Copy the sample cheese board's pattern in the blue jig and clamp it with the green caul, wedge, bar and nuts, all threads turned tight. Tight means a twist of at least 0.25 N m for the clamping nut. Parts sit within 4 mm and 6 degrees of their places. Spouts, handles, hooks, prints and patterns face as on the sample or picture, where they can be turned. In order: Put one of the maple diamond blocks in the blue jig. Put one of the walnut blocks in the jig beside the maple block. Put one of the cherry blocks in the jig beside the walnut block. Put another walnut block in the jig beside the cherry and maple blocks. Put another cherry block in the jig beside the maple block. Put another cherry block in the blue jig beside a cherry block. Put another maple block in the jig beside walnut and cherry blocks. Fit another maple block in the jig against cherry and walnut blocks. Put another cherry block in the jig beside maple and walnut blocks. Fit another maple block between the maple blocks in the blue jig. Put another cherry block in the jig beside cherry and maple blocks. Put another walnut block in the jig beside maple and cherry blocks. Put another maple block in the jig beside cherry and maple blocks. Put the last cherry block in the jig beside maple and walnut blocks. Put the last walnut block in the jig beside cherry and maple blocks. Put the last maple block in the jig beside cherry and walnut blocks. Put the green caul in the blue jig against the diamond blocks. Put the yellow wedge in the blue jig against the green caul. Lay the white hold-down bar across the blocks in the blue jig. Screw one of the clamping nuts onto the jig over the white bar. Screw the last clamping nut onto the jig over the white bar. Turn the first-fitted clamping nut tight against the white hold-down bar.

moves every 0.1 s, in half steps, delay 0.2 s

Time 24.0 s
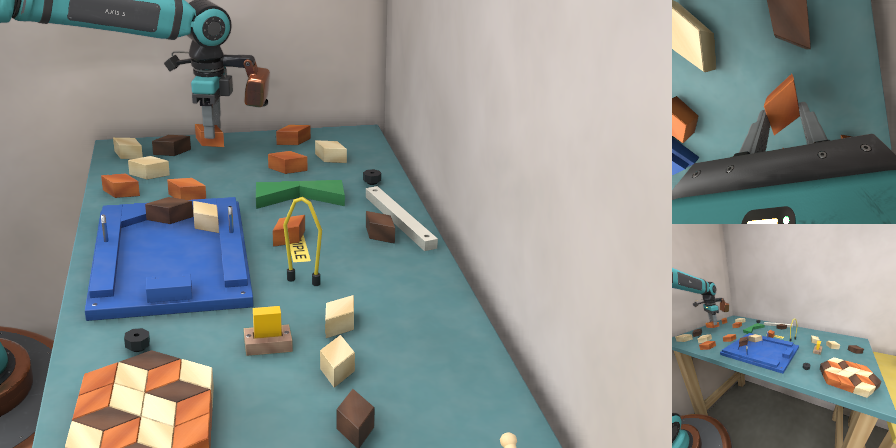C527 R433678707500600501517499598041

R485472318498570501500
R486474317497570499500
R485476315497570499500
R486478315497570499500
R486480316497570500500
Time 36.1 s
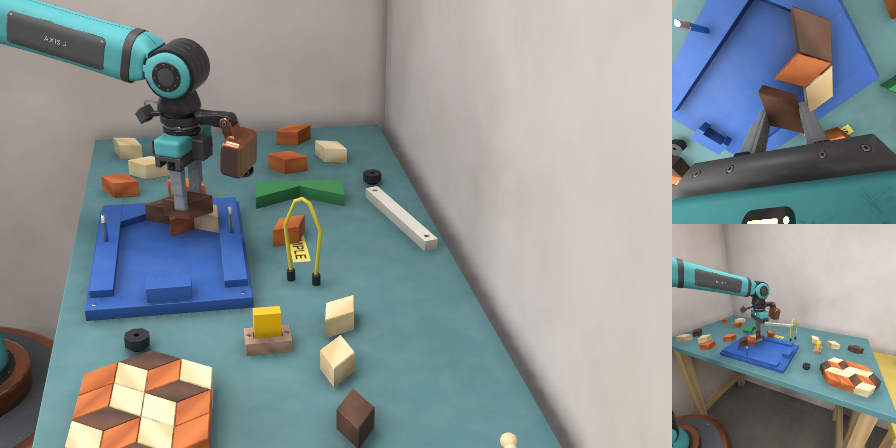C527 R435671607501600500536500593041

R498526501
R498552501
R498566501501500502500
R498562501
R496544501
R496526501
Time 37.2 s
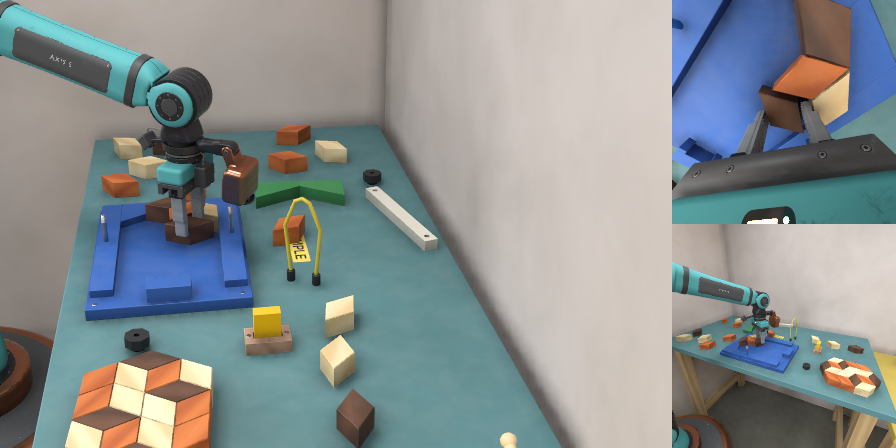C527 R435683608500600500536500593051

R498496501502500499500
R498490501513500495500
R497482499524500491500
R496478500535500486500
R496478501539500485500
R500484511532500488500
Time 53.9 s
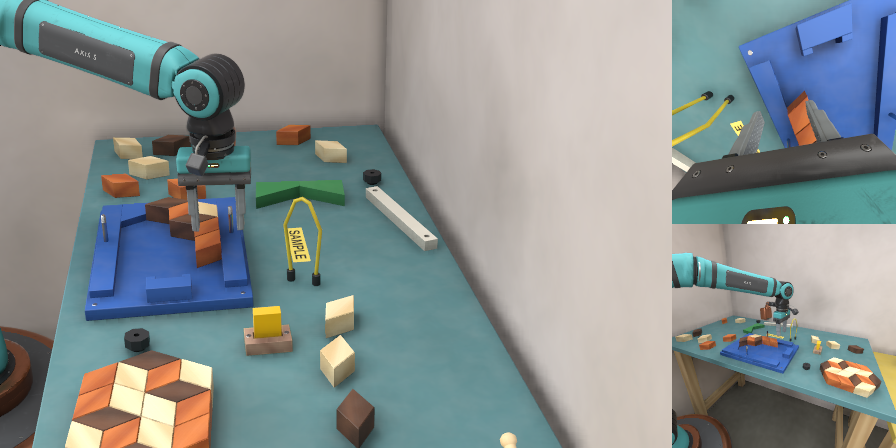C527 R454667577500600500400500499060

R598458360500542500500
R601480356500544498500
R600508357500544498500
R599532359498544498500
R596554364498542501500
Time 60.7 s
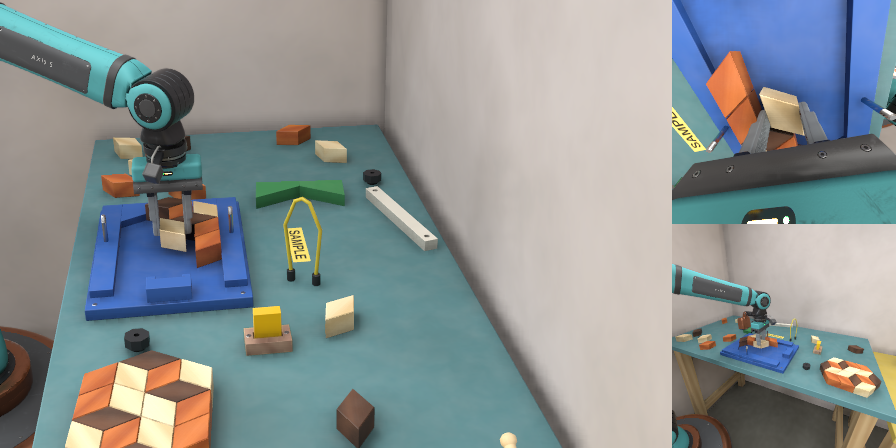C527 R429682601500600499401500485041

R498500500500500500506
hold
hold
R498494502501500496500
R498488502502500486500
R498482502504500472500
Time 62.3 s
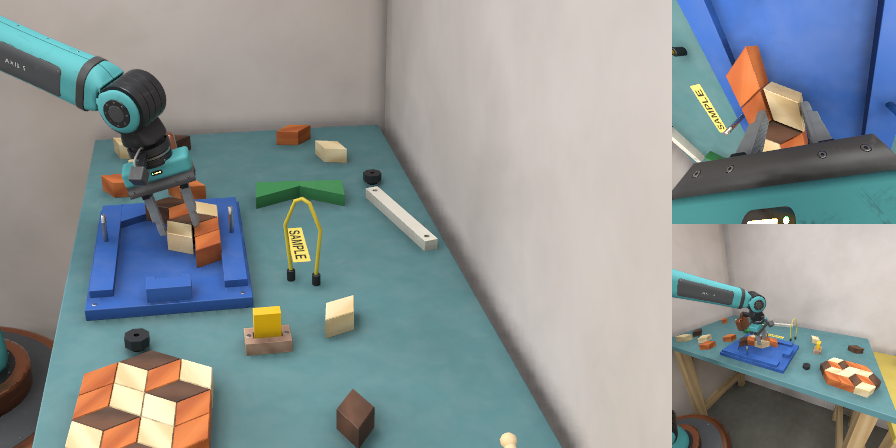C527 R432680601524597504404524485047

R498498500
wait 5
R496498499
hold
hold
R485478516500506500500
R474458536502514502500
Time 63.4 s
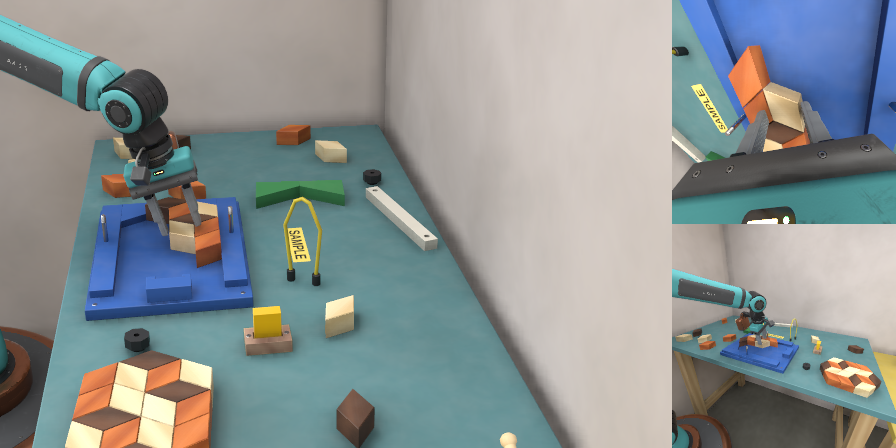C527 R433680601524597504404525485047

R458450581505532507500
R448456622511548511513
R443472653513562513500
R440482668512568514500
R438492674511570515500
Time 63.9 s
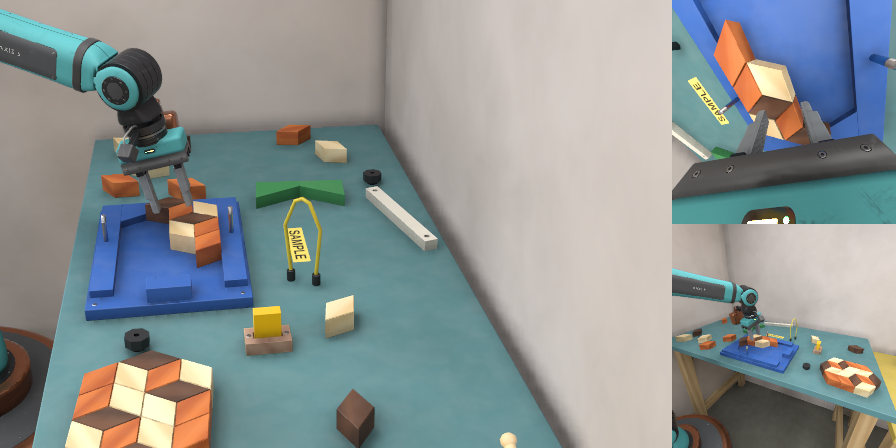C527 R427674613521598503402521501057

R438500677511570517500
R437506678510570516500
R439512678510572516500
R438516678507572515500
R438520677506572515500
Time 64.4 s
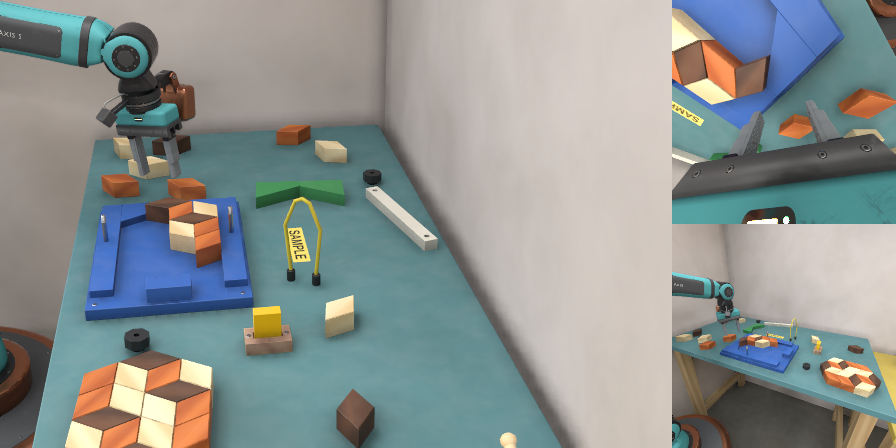C527 R416673646512599501412511546060

R440524671505570514500
R445526659503564513500
R453524632503554511500
R463518604502542510500
R474512569503528507500
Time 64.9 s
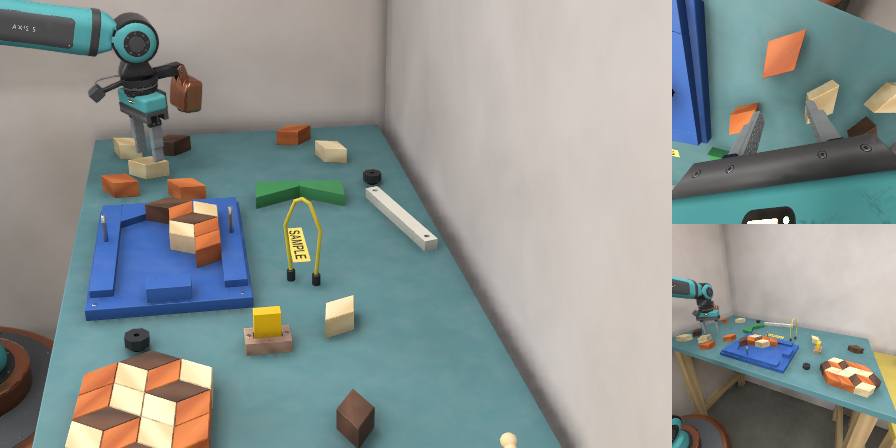C527 R406677677504600499440503580060

R483506543502518504500
hold
R495500509
hold
hold
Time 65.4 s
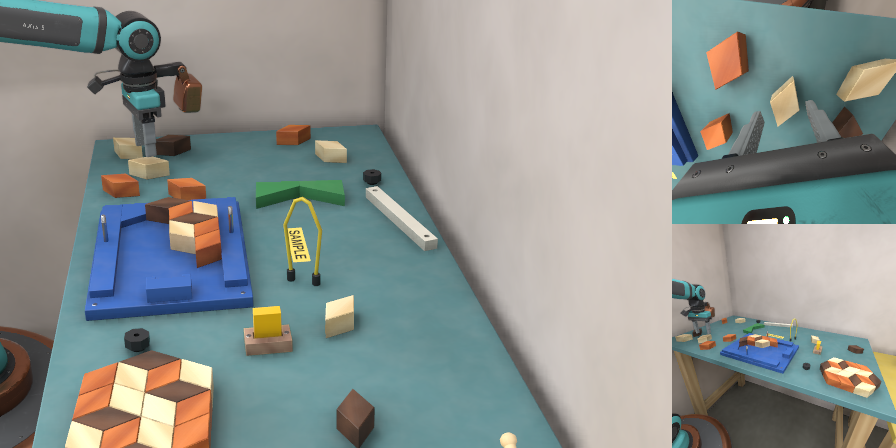C527 R402680689500600499455501589060

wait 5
R501518498
R501538498
R501550498
R499548497
R499532497
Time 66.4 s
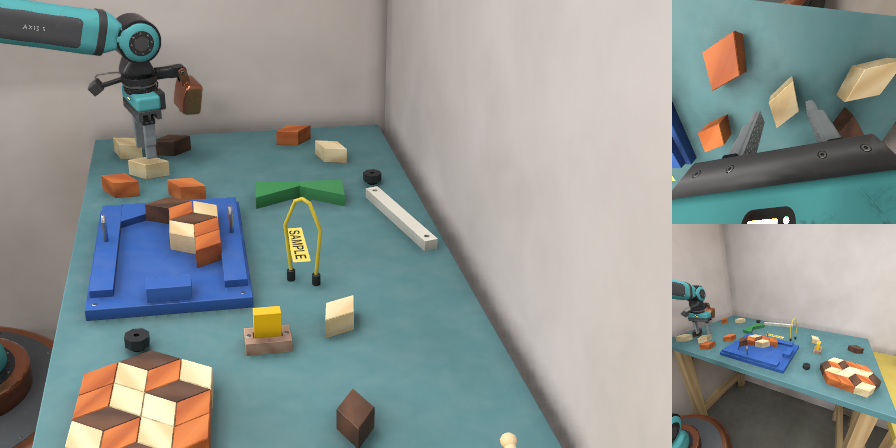C527 R402682689500600500455500589060

hold
R498506499
R498500499500500500470
hold
hold
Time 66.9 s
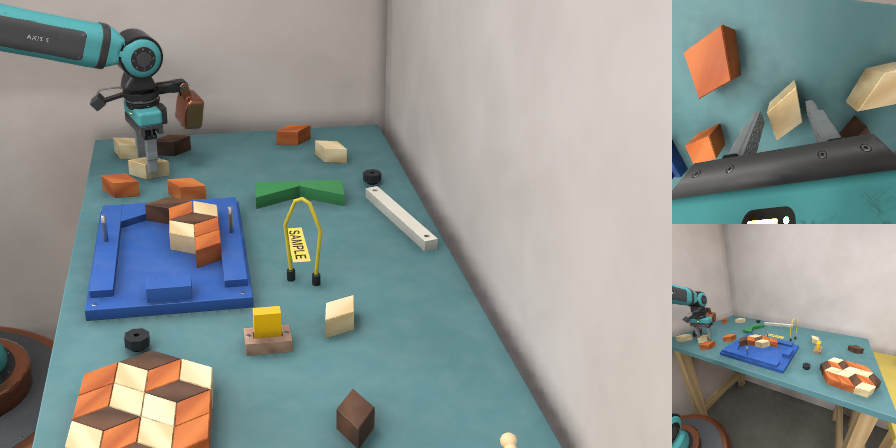C527 R402688689500600500455500589060

hold
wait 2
R503472486500504500500
R506448467500512500500
R514426424500524500500
R520422385500538500500
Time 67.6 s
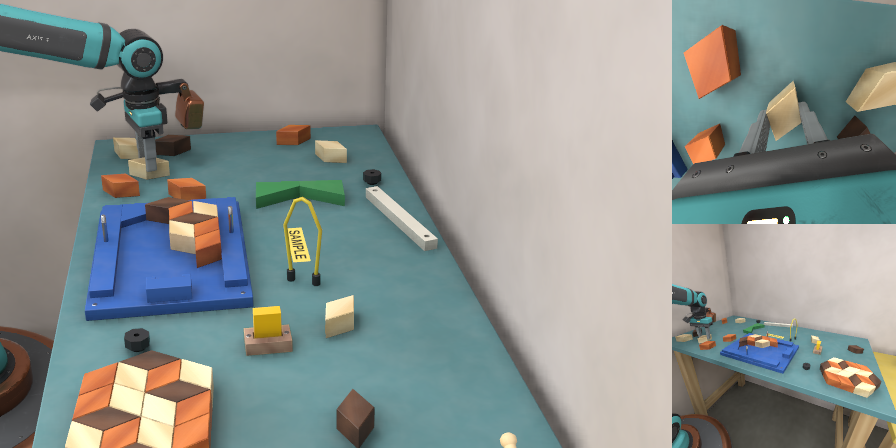C527 R402687688500600500455500589041

R529430353500546500500
R533440335498552499500
R535452326498556499500
R534460321498558500500
R534472317498558500500
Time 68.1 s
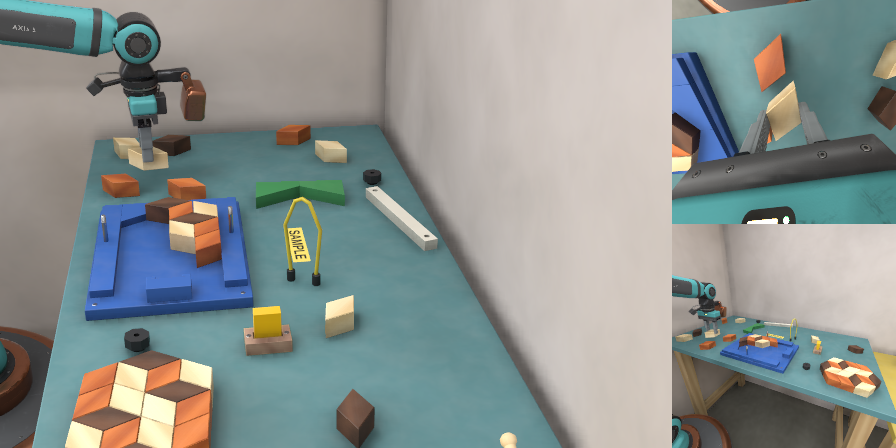C527 R406675669500600501476499597041

R533484316498558500500
R533494323496556500500
R532504334496552500500
R526508361496544501500
R521508392498534498500
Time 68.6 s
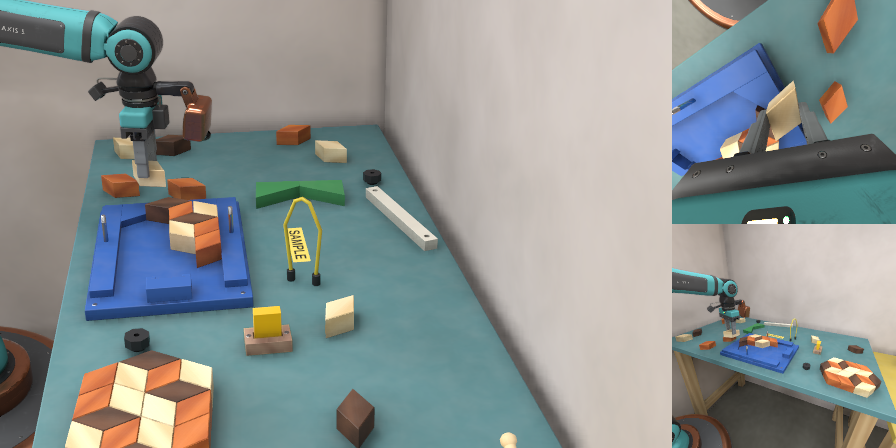C527 R413670636500600501513499599041

R511504427498522499500
R507502456497514499500
R503500478
hold
hold
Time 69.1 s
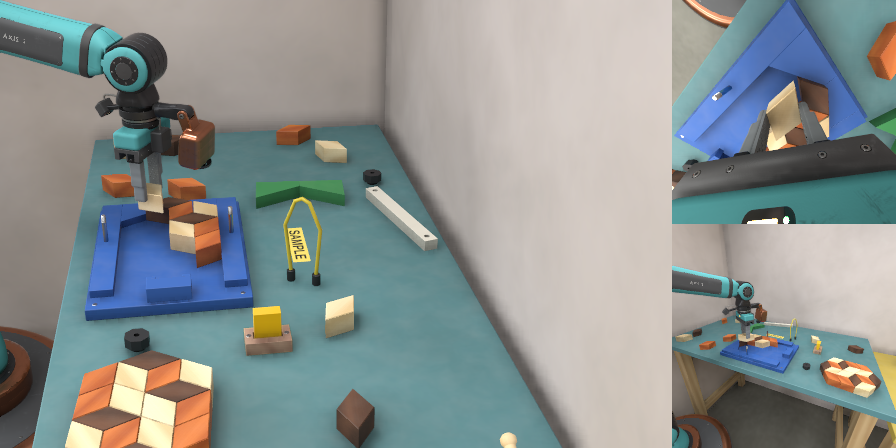C527 R417671615500600500535500594041

R497498499
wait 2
R498526501
R498552501
R496568501
R496564501
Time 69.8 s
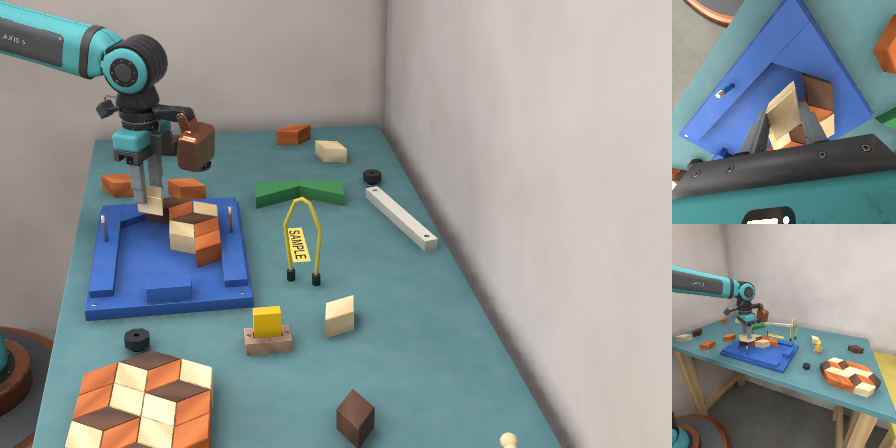C527 R417673614500600500536500593041

R496544501
R498526501
hold
R498504501502500499510
R497500499500500500506
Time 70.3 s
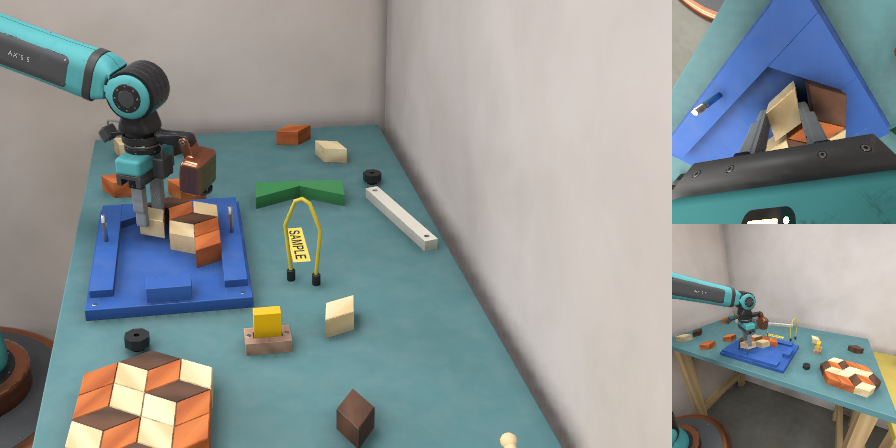C527 R417683615500600500536500593041

R497500499500500500500
hold
R498496501502500499500
R498490501513500495500
R500482500526500490500
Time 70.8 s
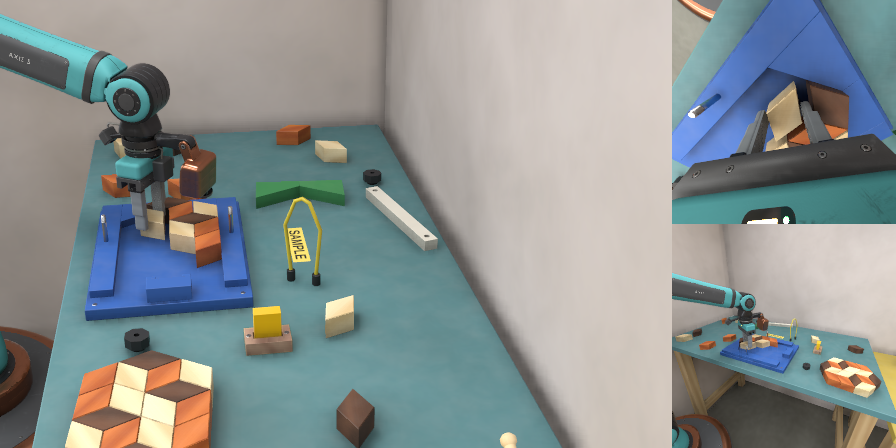C527 R417684614500600500536500593047

R499478498537500486500
R502478499541500484500
R505484507532500488500
R506490517
R509494522
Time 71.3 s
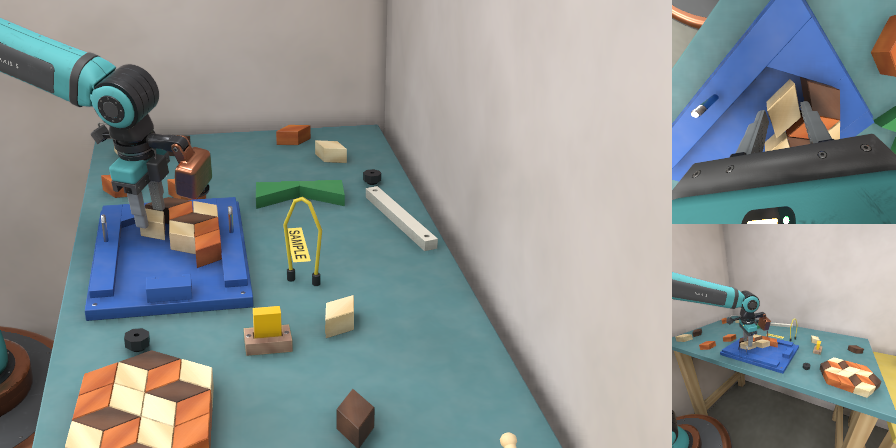C527 R417681614507598518535481592047

R508496525
R505498519
hold
hold
hold
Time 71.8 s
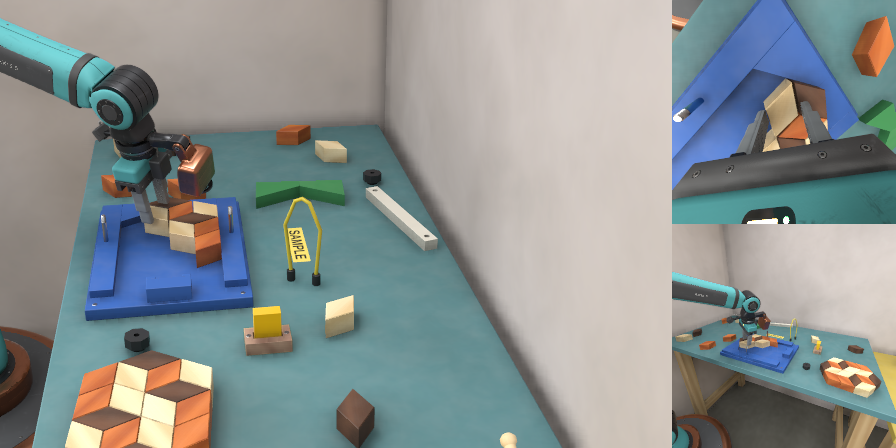C527 R419680618509597523535475590047

hold
R496474495
R500456500497498499500
R518448542496494500500
R544458599492490501513
R564474647492488501500
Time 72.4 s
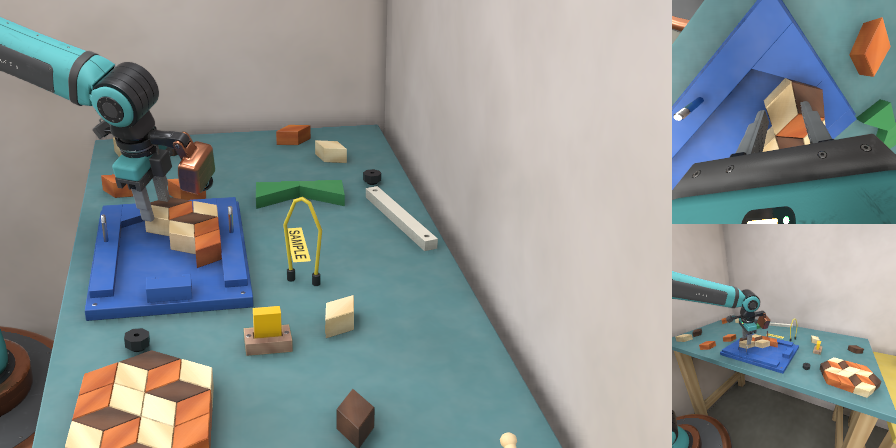C527 R419678618509597523535475590047

R577484672490488501500
R578490680492488501500
R578496683492488501500
R577500679492488500500
R575502674492488500500
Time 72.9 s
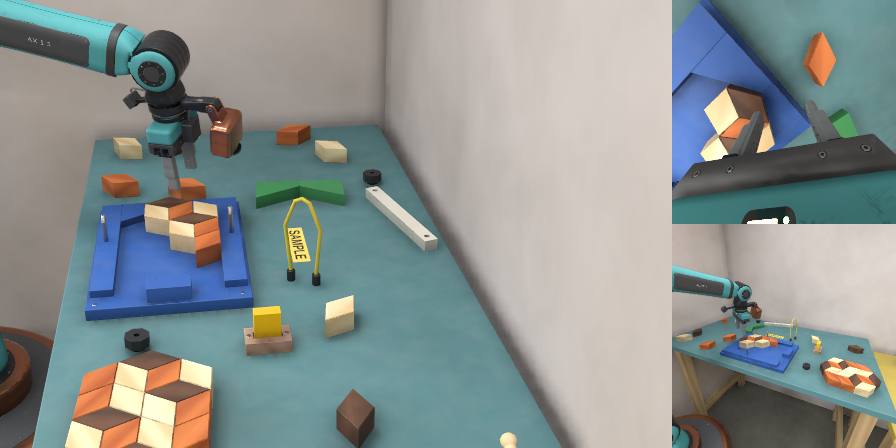C527 R430673641506598518529481594060

R573504671492488500500
R573504667492488500500
R572506668492488502500
R573506666492488502500
R572510667492488502500
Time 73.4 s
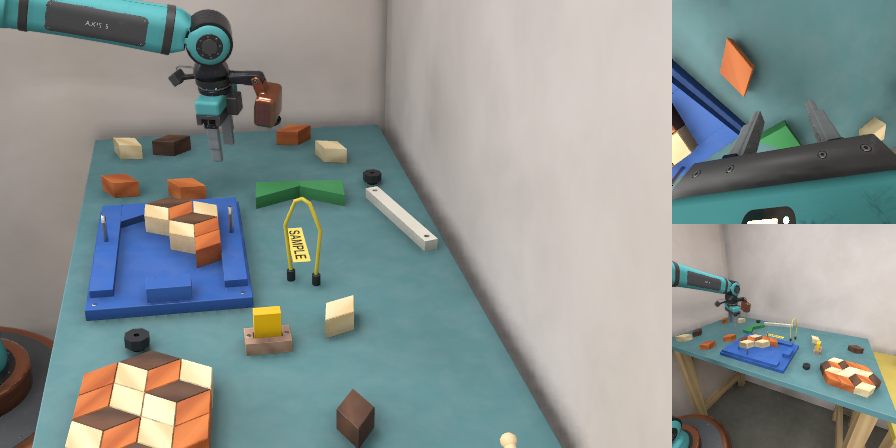C527 R445673674504599511521488597060

R571514666492488501500
R572516664492488501500
R571518663492488503500
R570518658492488503500
R564518648492490503500
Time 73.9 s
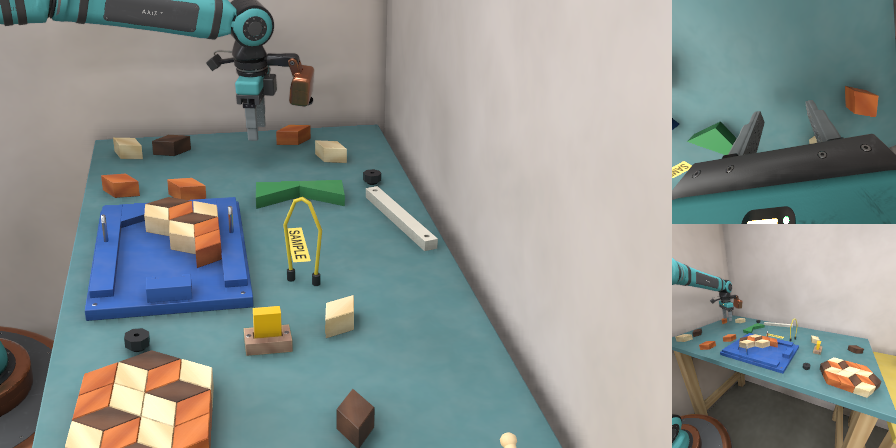C527 R459675705502600506513494599060

R553516623494492503500
R541512595496494500500
R527506562
R515502537500496500500
R507500518
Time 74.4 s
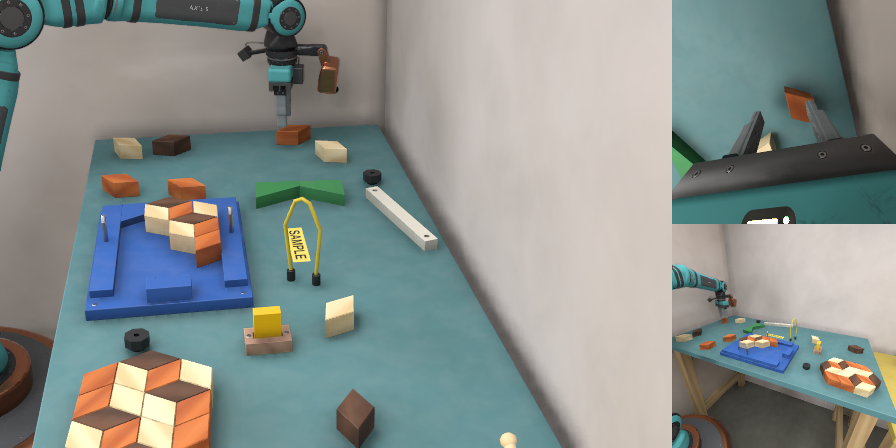C527 R470679732500600500507500600060

hold
hold
hold
R498518498
R498538498500502500500
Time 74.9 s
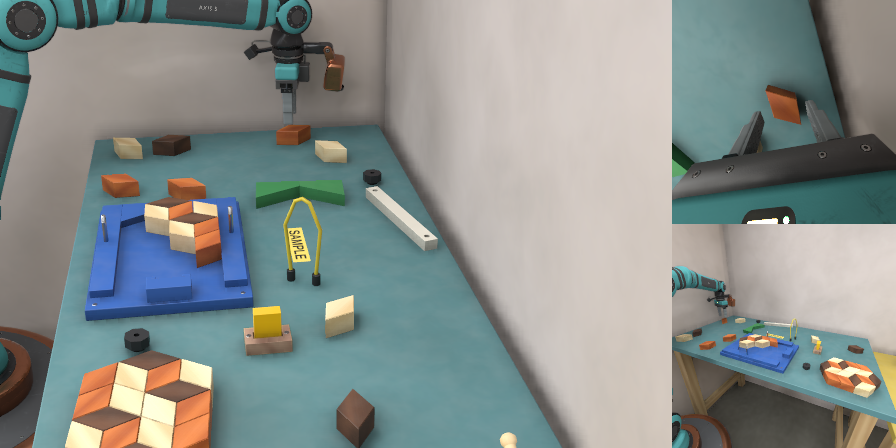C527 R473680736500600500505500600060

R500550498
R500548498
R500532498
R498518498
hold
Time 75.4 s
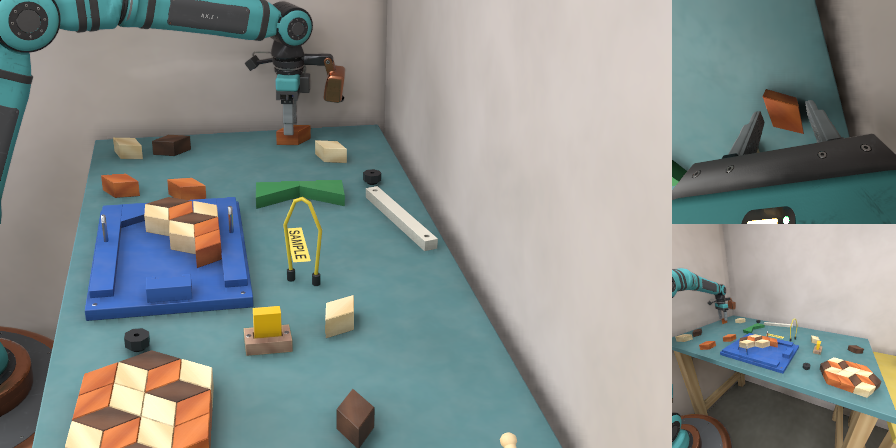C527 R473687736500600500506500600060

R498500498500500498470
hold
hold
R500498500500500500500
hold
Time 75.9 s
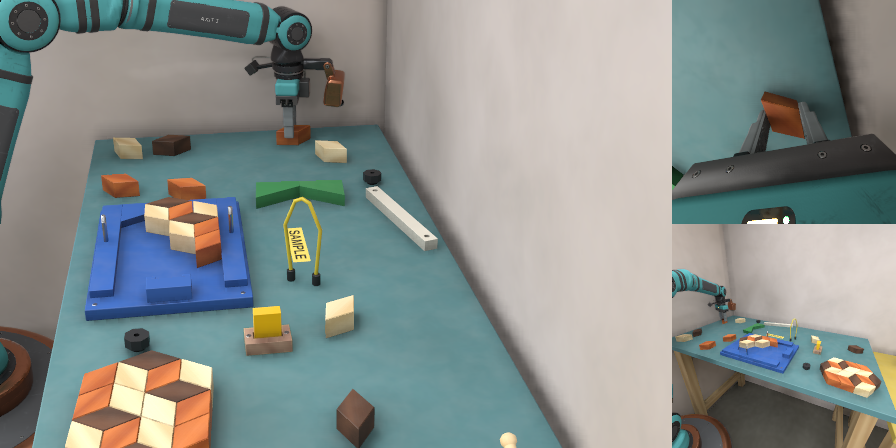C527 R473688736500600500506500600041

hold
R498498498
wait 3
R489474483500498500500
R478454461500494500500
R455442419500486500500
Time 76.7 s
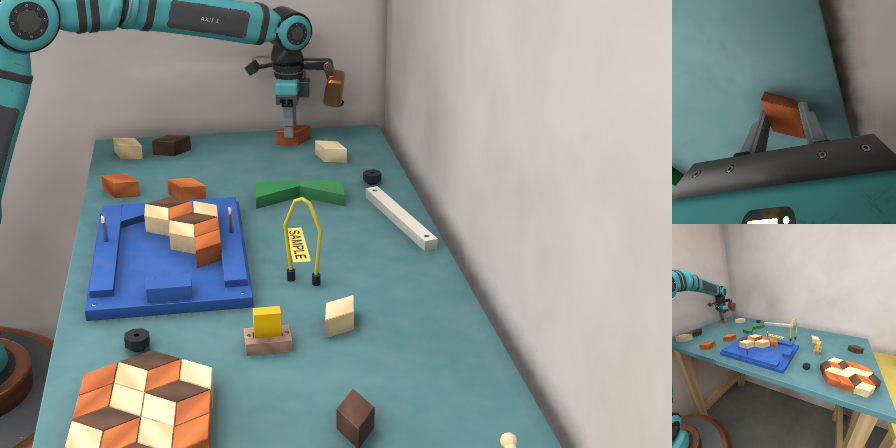C527 R473688736500600500506500600041

R435444379500480500500
R420456353500474500500
R413460339500472500500
R410464336500472500500
R408466334498472500500
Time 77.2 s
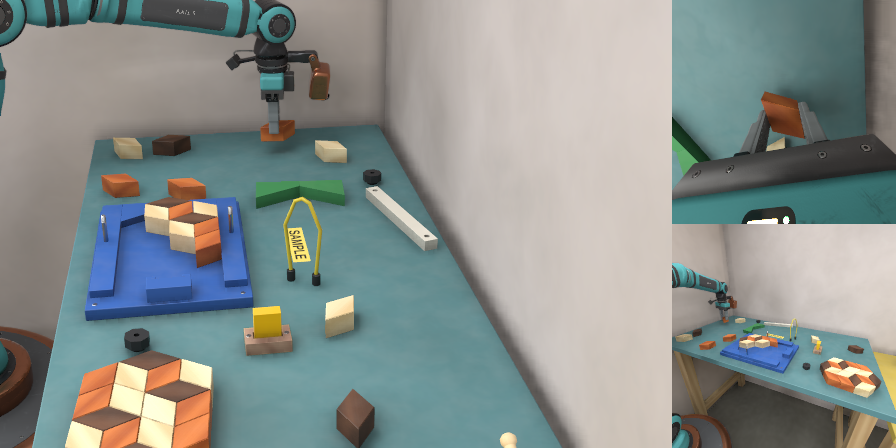C527 R463680719500600500496500600041

R408470332498472500500
R408474332498470500500
R408476332498470500500
R409478333498470500500
R409478334498472499500
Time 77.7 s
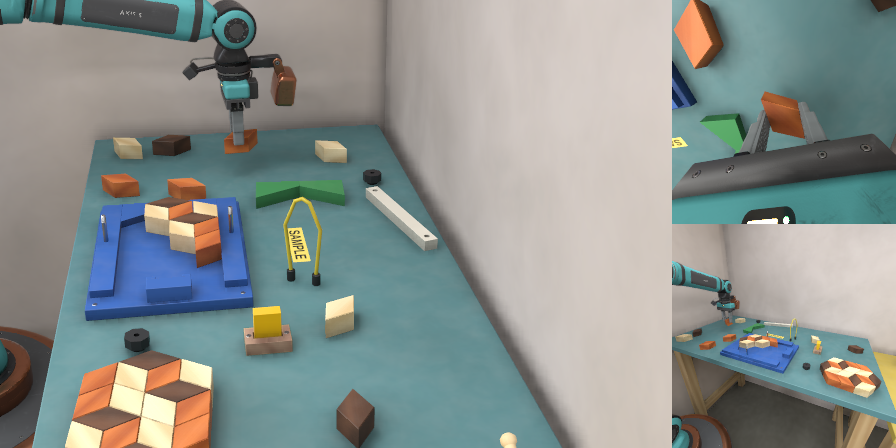C527 R445674684501600500475500597041

R408478332499472502500
R407480333499472502500
R406482331497472501500
R406488332498470499500
R407496330497470501500
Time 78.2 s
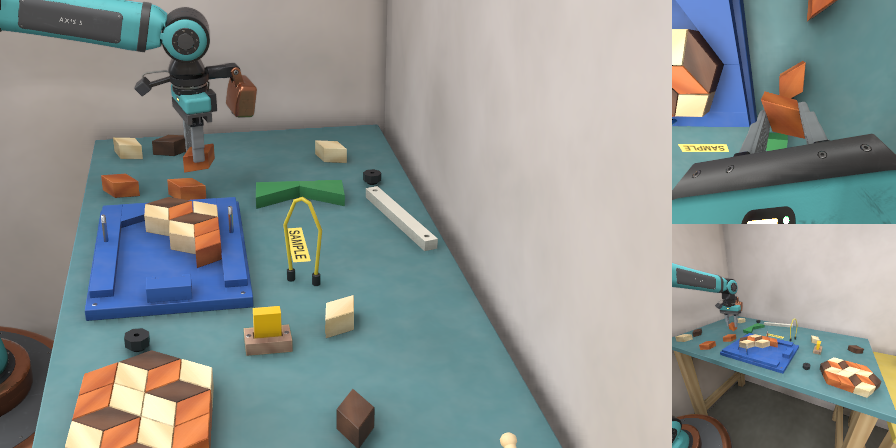C527 R430671656500600501459499591041

R409502336497472501500
R416506344497474501500
R428506370497478501500
R444504397497482501500
R461504430
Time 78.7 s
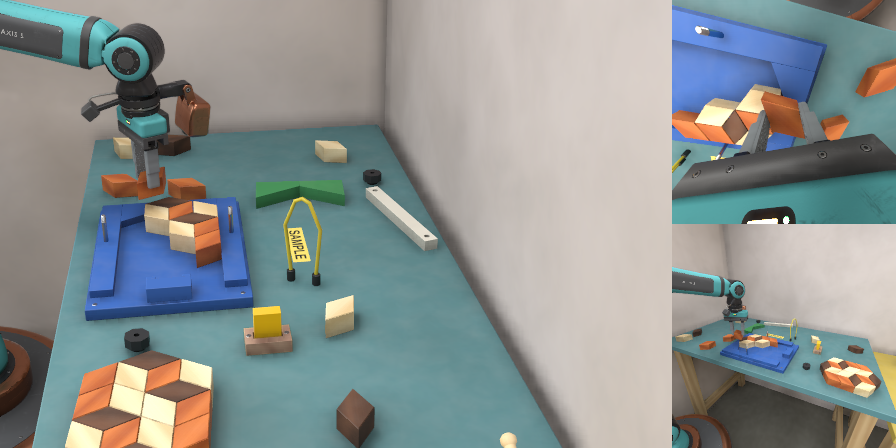C527 R413671625500600501443500582041

R477502458499492502500
R487500477
R493498489500498500500
hold
hold
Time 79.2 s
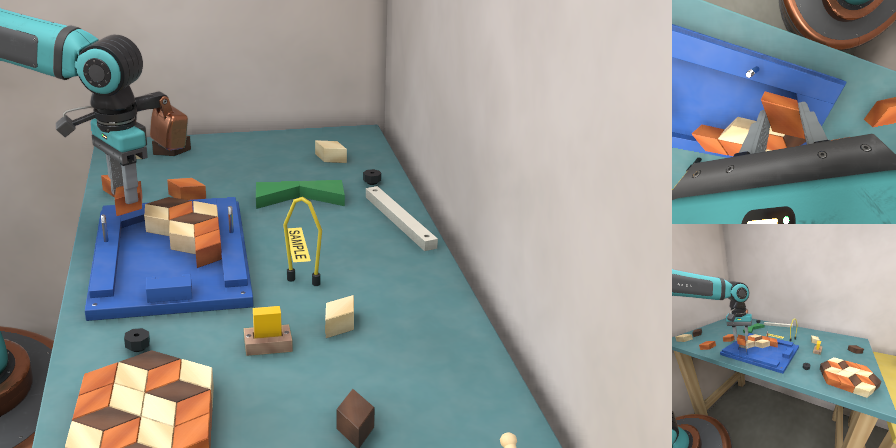C527 R407672614500600500437500578041

hold
R500518500
R502534501
R503542503
R505534504
R505528504
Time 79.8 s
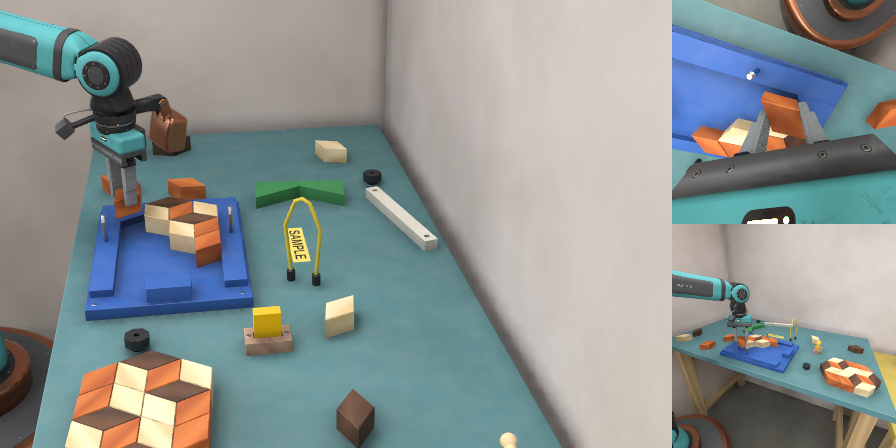C527 R407674614500600500437500578041

R502526504
R499530504
R497530507
R495524506
R496514505
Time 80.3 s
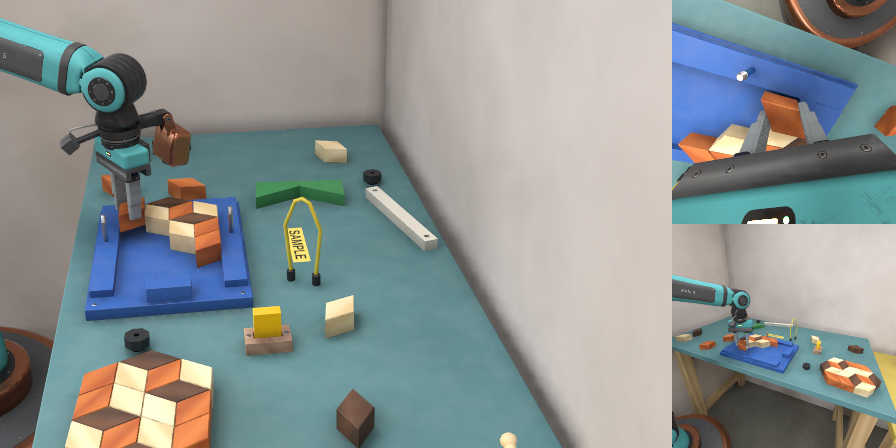C527 R408680614500600500437500578041

hold
R498502499498500499510
R498500499498500499506
hold
hold
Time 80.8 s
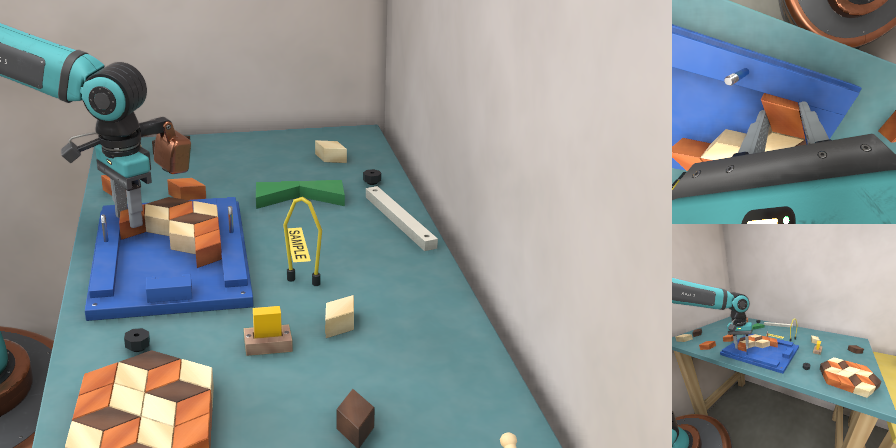C527 R407683615500600500437500578051

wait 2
R497464500
R495434509500502500500
R487416548500510500500
R478420595500520500500
R470446639500528500500
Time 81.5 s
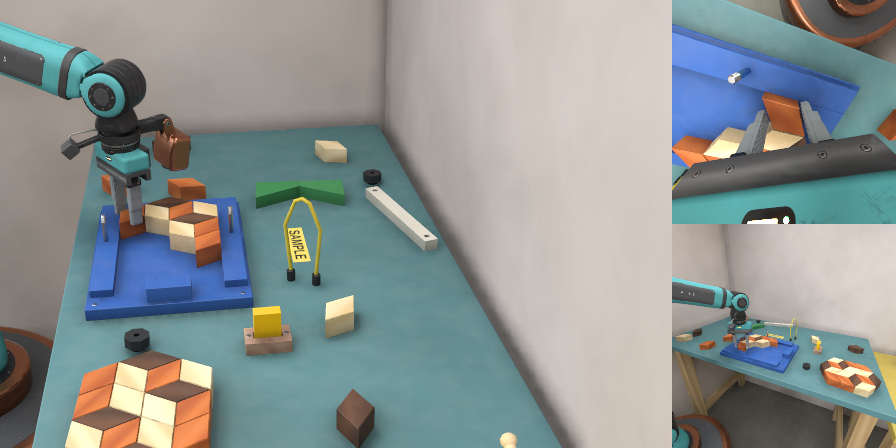C527 R407679616500600499438501578047

R464468663501534498513
R460490671503536499500
R459500672503536499500
R460506670502536501500
R460510670502534501500
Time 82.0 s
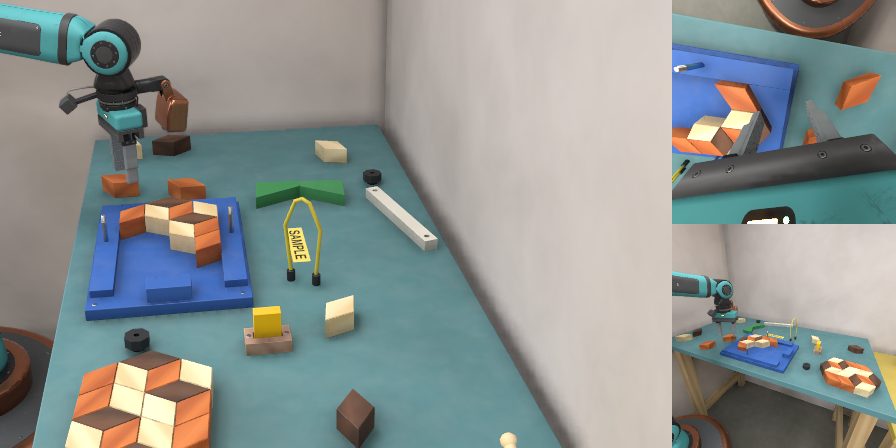C527 R403670638501600499451501587060

R460512670502534501500
R461514673504536500500
R459518676504536499500
R458522680504538501500
R459528681502538500500
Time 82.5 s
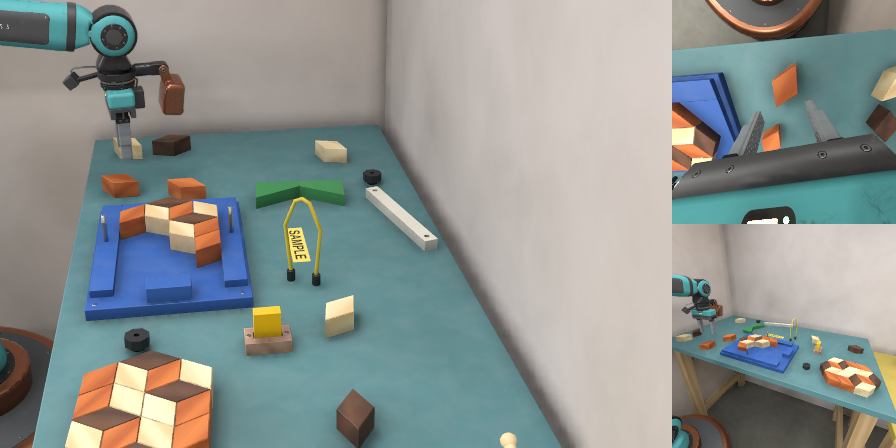C527 R396672670500600498472502596060

R458530677502536500500
R462530660502532500500
R468524632502526500500
R476518597502520500500
R483512564502514500500
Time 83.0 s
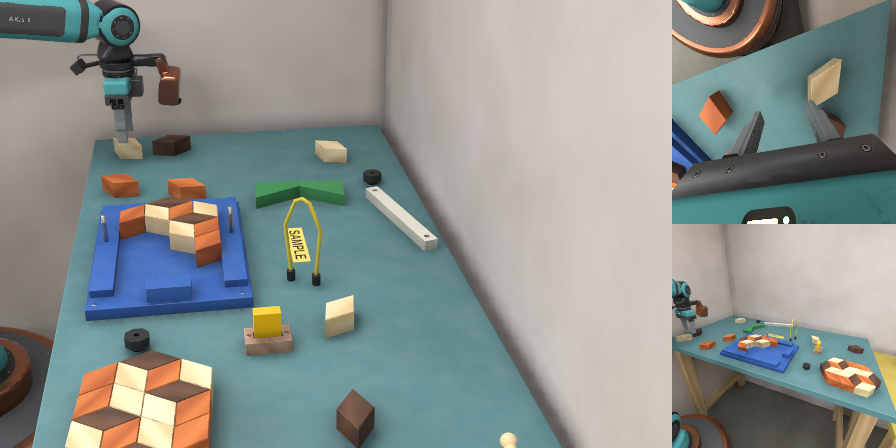C527 R389677703500600499495501600060

R491506536
hold
hold
hold
hold
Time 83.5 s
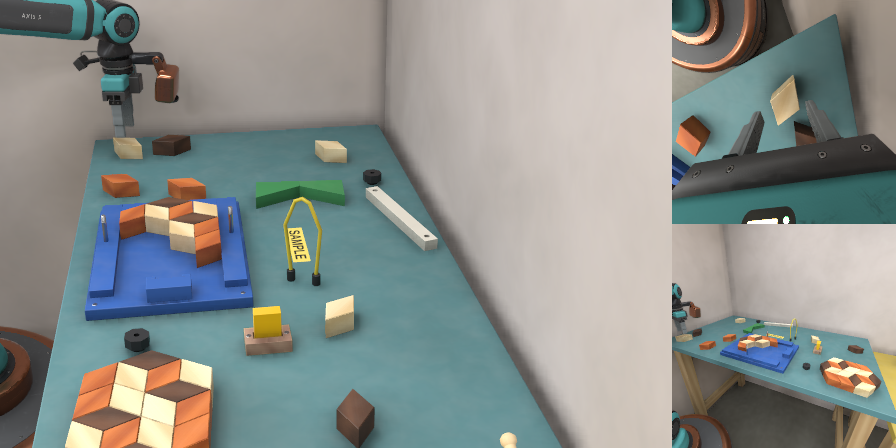C527 R386679716501600499505501600060

R498518500
R498538500502502502500
R498552500
R498550498
R498534498
